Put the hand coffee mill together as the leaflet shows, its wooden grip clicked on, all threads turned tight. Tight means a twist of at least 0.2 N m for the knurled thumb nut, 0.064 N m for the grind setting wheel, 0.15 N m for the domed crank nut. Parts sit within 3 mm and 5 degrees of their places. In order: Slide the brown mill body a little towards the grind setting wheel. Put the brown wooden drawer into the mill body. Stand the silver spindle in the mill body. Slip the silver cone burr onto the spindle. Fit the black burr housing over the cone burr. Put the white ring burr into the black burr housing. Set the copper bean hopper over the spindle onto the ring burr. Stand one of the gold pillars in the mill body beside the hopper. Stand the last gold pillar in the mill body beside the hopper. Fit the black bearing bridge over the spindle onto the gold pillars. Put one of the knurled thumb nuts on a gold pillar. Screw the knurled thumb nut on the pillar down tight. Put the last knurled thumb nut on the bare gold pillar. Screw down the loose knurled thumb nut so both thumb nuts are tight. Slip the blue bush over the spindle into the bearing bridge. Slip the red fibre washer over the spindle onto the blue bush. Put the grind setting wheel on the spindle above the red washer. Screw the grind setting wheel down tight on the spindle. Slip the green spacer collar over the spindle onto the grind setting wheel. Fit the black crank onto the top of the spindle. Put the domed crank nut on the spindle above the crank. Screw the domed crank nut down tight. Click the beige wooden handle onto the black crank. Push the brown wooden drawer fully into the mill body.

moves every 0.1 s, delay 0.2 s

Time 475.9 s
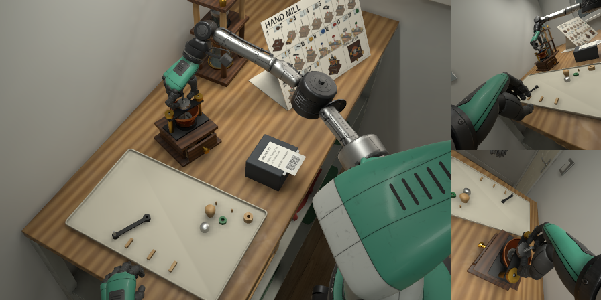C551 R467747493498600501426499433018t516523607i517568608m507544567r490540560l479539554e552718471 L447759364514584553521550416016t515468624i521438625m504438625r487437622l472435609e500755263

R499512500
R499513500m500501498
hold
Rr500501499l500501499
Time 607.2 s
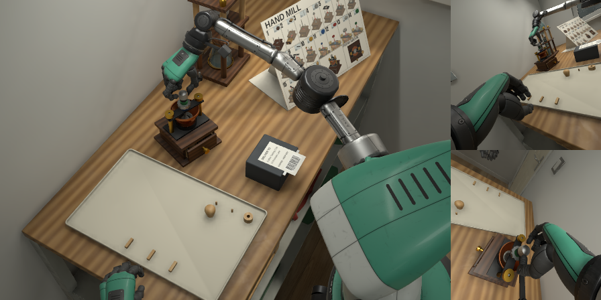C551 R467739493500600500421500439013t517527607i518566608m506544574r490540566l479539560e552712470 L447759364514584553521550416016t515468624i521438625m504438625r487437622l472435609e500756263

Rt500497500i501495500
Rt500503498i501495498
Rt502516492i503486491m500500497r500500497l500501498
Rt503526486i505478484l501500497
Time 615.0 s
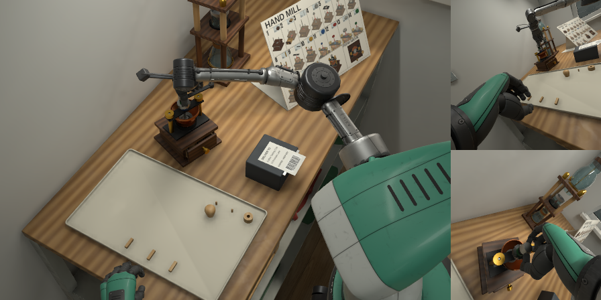C551 R468742493498600502503498600008t513532605i518565607m506545563r490542556l478542551e552709469 L447759364514584553521550416016t515468624i521438625m504438625r487437622l472435609e500756262

hold
R500500500500500500500
hold
hold
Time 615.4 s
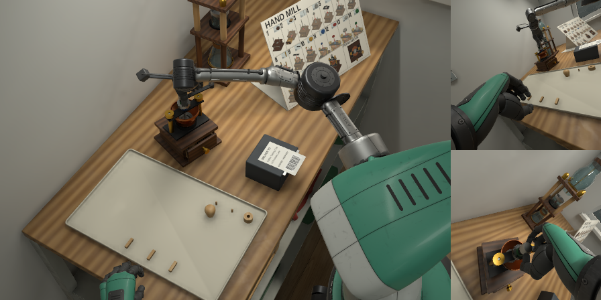C551 R468742493498600503503497600008t514532606i518564608m506545563r490542556l478542551e552708469 L447759364514584553521550416016t515468624i521438625m504438625r487437622l472435609e500756262

hold
Rt506523486i505473482
Rt503511495i502486494
Rt500499500i500499500
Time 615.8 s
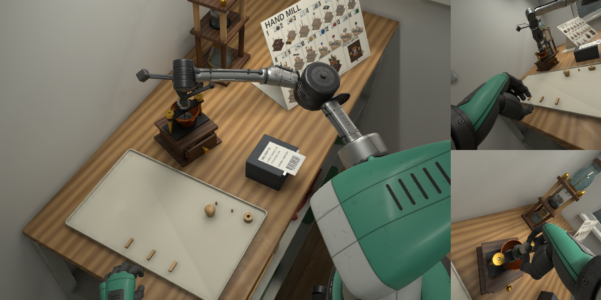C551 R468742493498600503503497600008t514532606i518564608m506545563r490542556l478542551e552708469 L447759364514584553521550416016t515468624i521438625m504438625r487437622l472435609e500756263

Ri500501500
Rt500498500i500502500
Rt500497500i500503500
Rt500495502i500504500
Rt502492501i499505499m500499505r500500503l500498504
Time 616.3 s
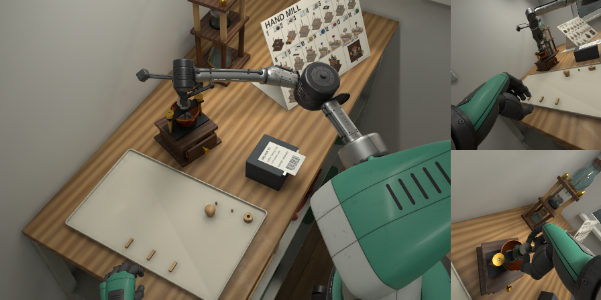C551 R468742493498600503503497600010t513530605i518566608m506545563r490542556l478542551e552708469 L447759364514584553521550416016t515468624i521438625m504438625r487437622l472435609e500756263

Rt504492501m500498507r500499504l500499503
Rt505492501i499501500m500498508r500498507l501498506
Rt505493501m500500506r500499504l500500503
Rt502499500m500501504r500500504l500500503
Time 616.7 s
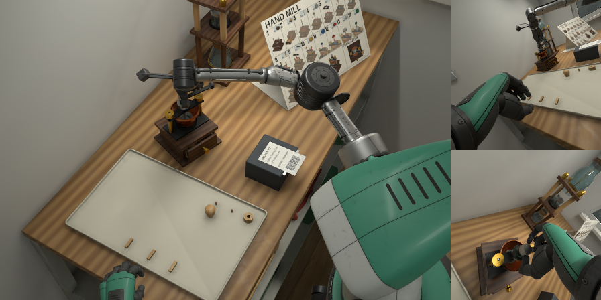C551 R468742493498600503503497600017t515525606i517571607m506543569r490542559l478541554e552708469 L447759364514584553521550416016t515468624i521438625m504438625r487437622l472435609e500756263

Rt499502500r500500502l500500502
Rr500500502
Rt499502500m500500501r500500502
Rl501500501
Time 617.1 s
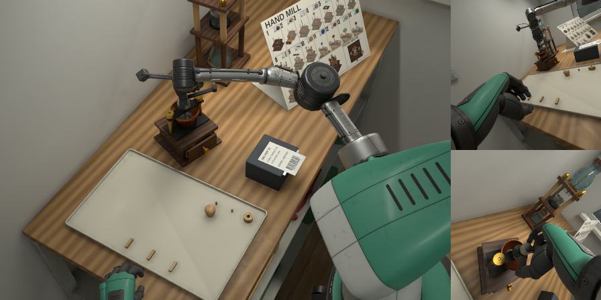C551 R468742493498600503503497600020t517522606i517570608m506544573r490541564l478540558e552708469 L447759364514584553521550416016t515468624i521438625m504438625r487437622l472435609e500756262

R499493501497501498500r500499501
R498483500t500499500i500501500
R499473495498499499500t499495500i499505499l500499501
R503468489500496500500
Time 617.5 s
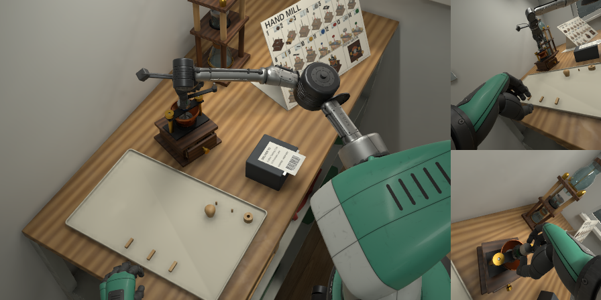C551 R468739493500600500504500600019t517523606i517570608m506544574r490540566l479540559e550707468 L447759364514584553521550416016t515468624i521438625m504438625r487437622l472435609e500756263

R506475483500491500500
R507491478500485499500
R508505474500482499500
R508511471500481499500e519504511
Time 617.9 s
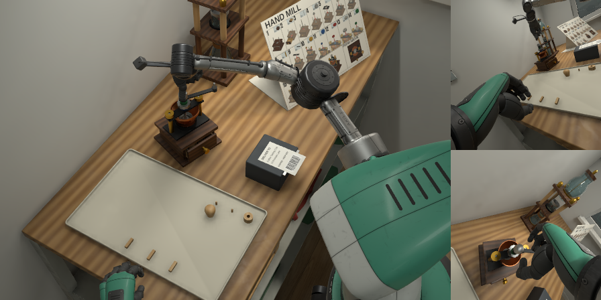C551 R469730488500600500495500600026t516519606i516575607m506544574r490540566l479539560e553705468 L447759364514584553521550416016t515468624i521438625m504438625r487437622l472435609e500756263

R508513470500481499500
R508513469500481499500
R509513469499481500500
R509513470499481499500
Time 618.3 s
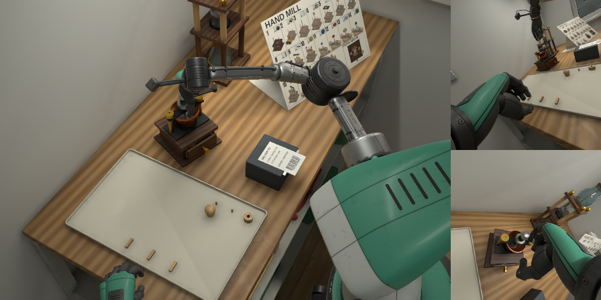C551 R472734476501600501469500595026t516518606i516575607m506544574r490540566l479539560e560707472 L447759364514584553521550416016t515468624i521438625m504438625r487437622l472435609e500756263

R508513470499481499500
R508513469500482499500
R509514469500482499500
R509514469499481499500e511503504
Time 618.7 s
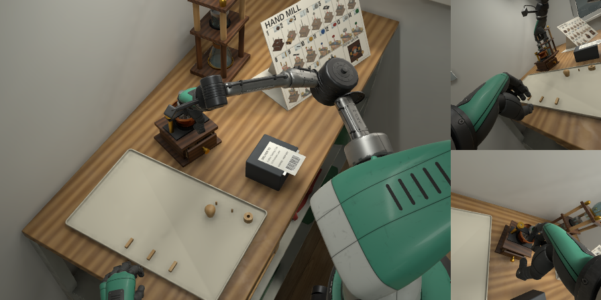C551 R476740462502600501442500581026t516518606i516575607m506544574r490540566l479539560e565711475 L447759364514584553521550416016t515468624i521438625m504438625r487437622l472435609e500756263

R508513470499481500500
R508512470499481500500
R509514470499481499500
R508514470500481499500
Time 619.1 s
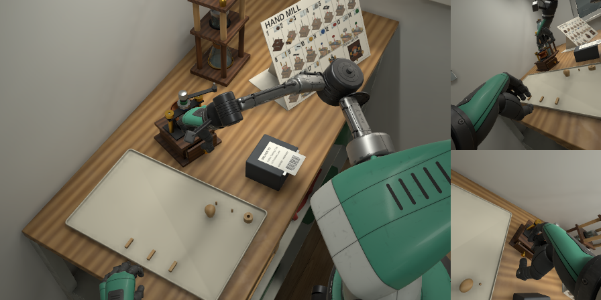C551 R479746449502600501422501563026t516518606i516575607m506544574r490540566l479539560e569712477 L447759364514584553521550416016t515468624i521438625m504438625r487437622l472435609e500755263

R507514472500481499500
R507515474500481499500
R507516477499482500500
R506518479499482500500
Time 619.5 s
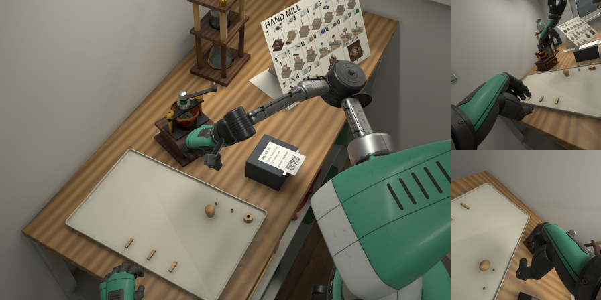C551 R482752437503600502408502540026t516518606i516575607m506544574r490540566l479539560e571715478 L447759364514584553521550416016t515468624i521438625m504438625r487437622l472435609e500755263

R506524480499485500500
R506531479500490499500
R504534483e495505501
R502531489500499500500e496504500
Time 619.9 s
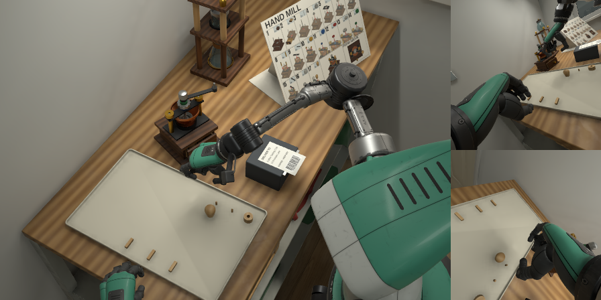C551 R485762429503600502402503520026t516518606i516575607m506544574r490540566l479539560e572718478 L447759364514584553521550416016t515468624i521438625m504438625r487437622l472435609e500755263

R501523495
R501514499
R501507500
R501503500
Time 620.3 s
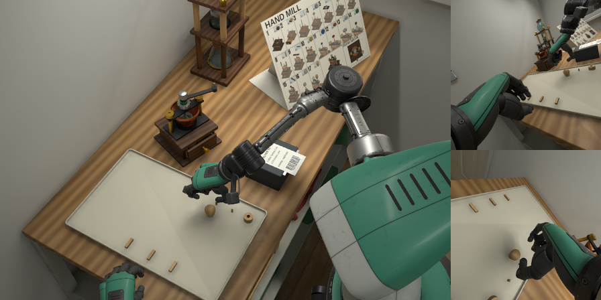C551 R485772425503600502402503519026t516518606i516575607m506544574r490540566l479539560e570720478 L447759364514584553521550416016t515468624i521438625m504438625r487437622l472435609e500756262

hold
hold
R502506500499499502500
R503513501498498503500
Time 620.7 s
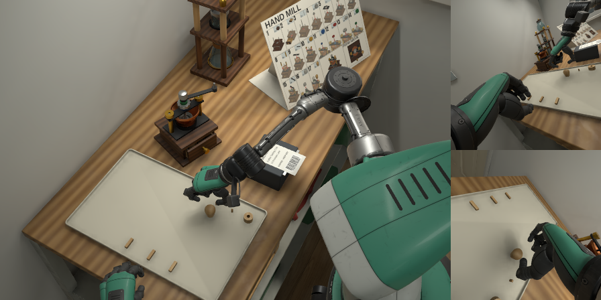C551 R485773425503600502402503519026t516518606i516575607m506544574r490540566l479539560e571720478 L447759364514584553521550416016t515468624i521438625m504438625r487437622l472435609e500756262

R503521501
R501523501
R500517500
R500509499500500501500
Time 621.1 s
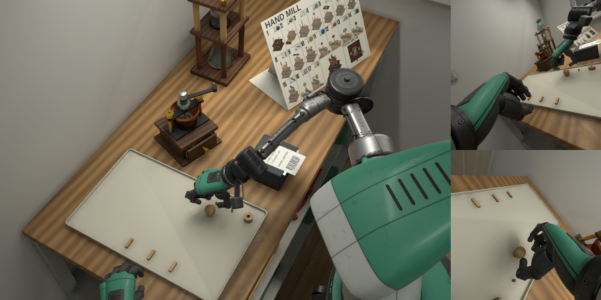C551 R486779426501600500402501517026t516518606i516575607m506544574r490540566l479539560e573724479 L447759364514584553521550416016t515468624i521438625m504438625r487437622l472435609e500756263

hold
hold
hold
Rt501505500i501495500
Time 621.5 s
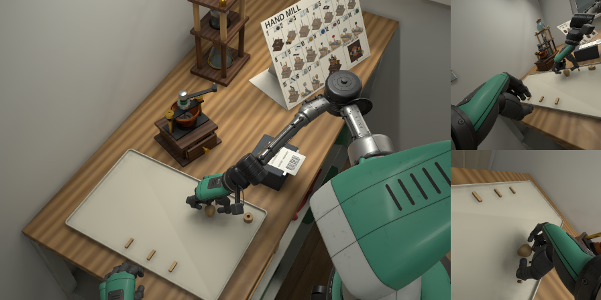C551 R486782425500600500402500517026t516518606i516575607m506544574r490540566l479539560e573724479 L447759364514584553521550416016t515468624i521438625m504438625r487437622l472435609e500756262

hold
hold
Ri500496501
Ri500496501
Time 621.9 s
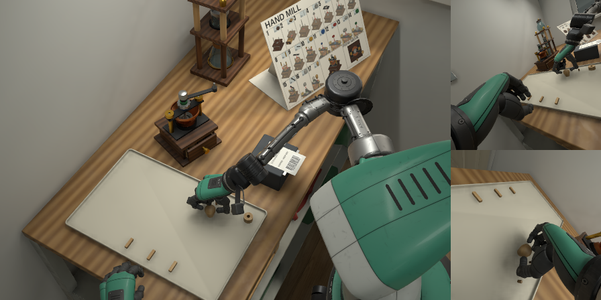C551 R486782425500600500402500517019t517523606i517570607m506544574r490540566l479539560e573724479 L447759364514584553521550416016t515468624i521438625m504438625r487437622l472435609e500756263

Rt500502500i500495500
Rt500503500i500495500
Rt501504500i501495500
Rt500500499i500499499
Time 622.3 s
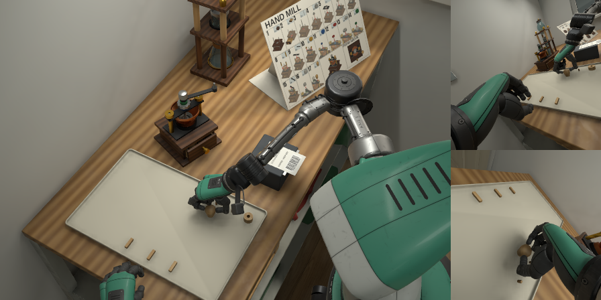C551 R486782425500600500402500517015t517525607i517566608m506544574r490540566l479539560e573724479 L447759364514584553521550416016t515468624i521438625m504438625r487437622l472435609e500756263

Rt500502499i501497498m500500498r500500499l500500498
Rt500505498i501495497m500500497r500500497l501500497
Rt500506498m500500497
Ri501494497m500500497r500500497l501501497
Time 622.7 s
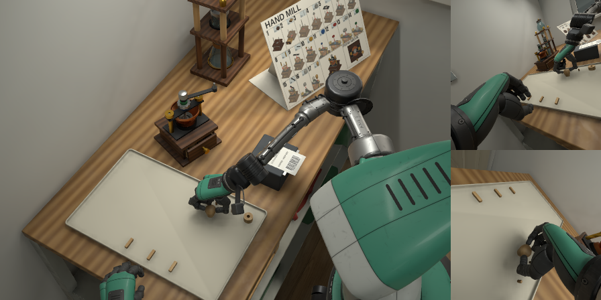C551 R486782425500600500402500517014t517526607i518566608m506544572r490540564l479539558e573724479 L447759364514584553521550416016t515468624i521438625m504438625r487437622l472435609e500756263

Rm500500497r500500497
Rt500504498m500500497l501500498
Rm500500497r500500497l500500498
hold
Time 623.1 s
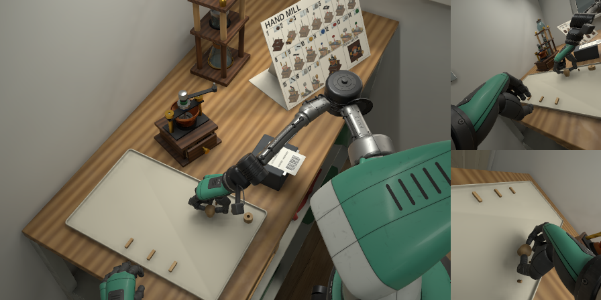C551 R486782425500600500402500517014t517526607i518566608m506544568r490540561l479539555e573724479 L447759364514584553521550416016t515468624i521438625m504438625r487437622l472435609e500756263

R500495501m500500497r500501497l500500498
R500485503
R500474511m500500497l500501498
R501467524m500501498r499501499
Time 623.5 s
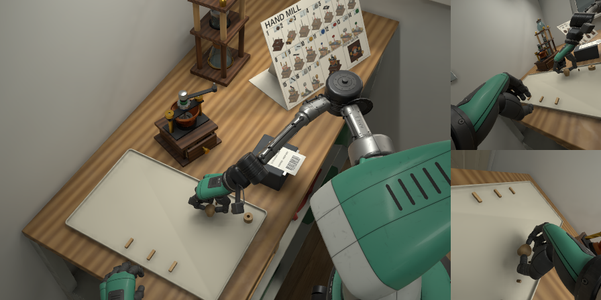C551 R486779426500600500401500517014t517526607i518566608m506544565r491541558l479540553e573724479 L447759364514584553521550416016t515468624i521438625m504438625r487437622l472435609e500756263

R502464536500499500500
R502466543500498499500
R502468545m500501499r500501499l500501499
R501469546500498500500
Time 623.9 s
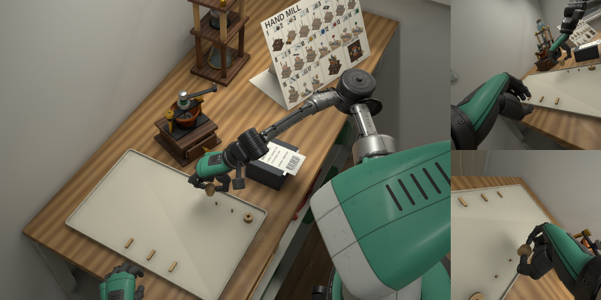C551 R487765441500600500401500515014t517526607i518566608m506545563r490541557l478541552e583724480 L447759364514584553521550416016t515468624i521438625m504438625r487437622l472435609e500756263

R501469546
R502469546500498500500
R502468546
R502469546500498500500
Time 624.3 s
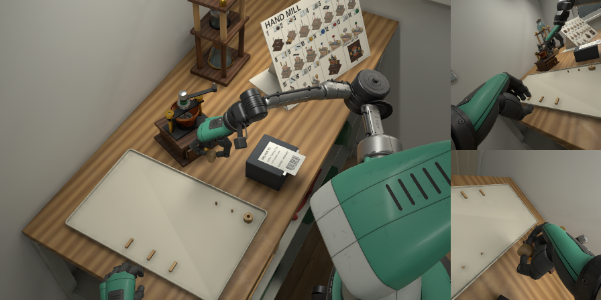C551 R488752460500600499401500513015t517526607i518566608m506545563r490542556l478542551e590725480 L447759364514584553521550416016t515468624i521438625m504438625r487437622l472435609e500756263

R501469545
R501469545501498500500e496492498
R501469545e493490498
R502469546501499500500e491489499
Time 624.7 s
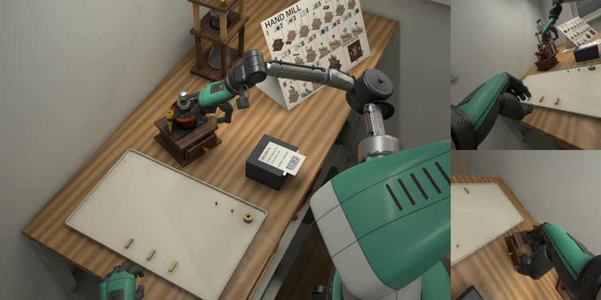C551 R488739479500600500401500510015t517526607i518566608m506545563r490542556l478542551e590723480 L447759364514584553521550416016t515468624i521438625m504438625r487437622l472435609e500756263

R502471545500498499500
R501471545
R501481537500499500500
R501497525
